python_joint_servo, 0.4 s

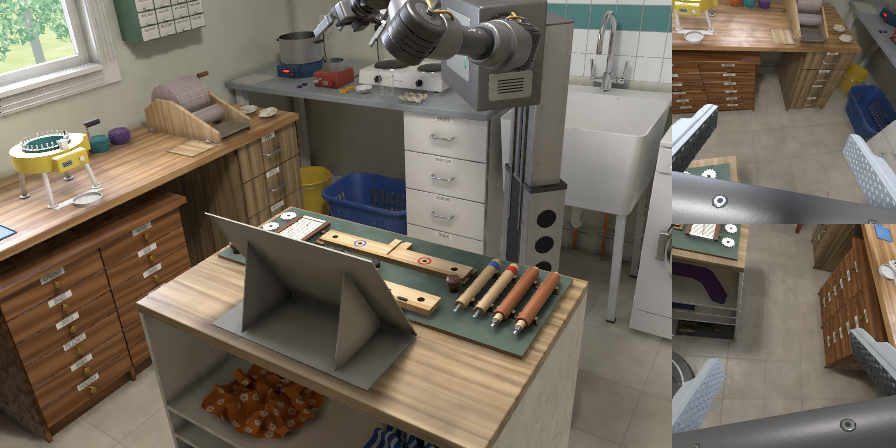R joints 59 114 -36 144 -45 16 -102, 361 -401 425, 63 39 -68, 76 -49 42, 110. L joints 105 39 -60 130 -66 -2 -49, 473 54 531, 43 -73 -53, -87 -49 -3, 110. Torso joints 881. Base. Camera 659 1726 826, -7 -89 -46, -99 12 -8
right.servo_j([1.026, 1.984, -0.623, 2.510, -0.785, 0.282, -1.786])
right.gripper.move(0.110)
left.servo_j([1.841, 0.673, -1.049, 2.261, -1.146, -0.026, -0.863])
left.gripper.move(0.110)
torso.move(0.881)
base.move(0.000, 0.000, 0.000)

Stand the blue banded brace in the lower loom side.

right.servo_j([1.045, 2.006, -0.640, 2.521, -0.772, 0.290, -1.787])
left.servo_j([1.852, 0.675, -1.044, 2.281, -1.150, -0.026, -0.840])
base.move(0.061, 0.000, -0.001)
